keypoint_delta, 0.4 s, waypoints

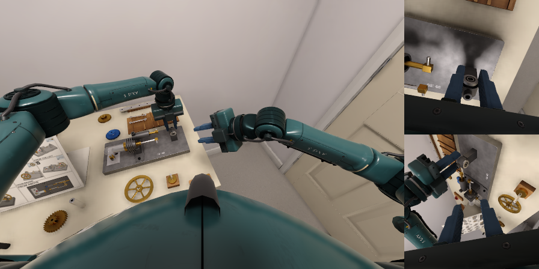R -5 369 309, -76 57 33, 33 76 -56, 29. L -130 480 444, 0 100 0, 95 0 32, 23. Base. Head 0 50. Camera 561, 0 77 64, 100 0 0

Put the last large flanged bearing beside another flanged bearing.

L501500498479500492521500507 B500500500
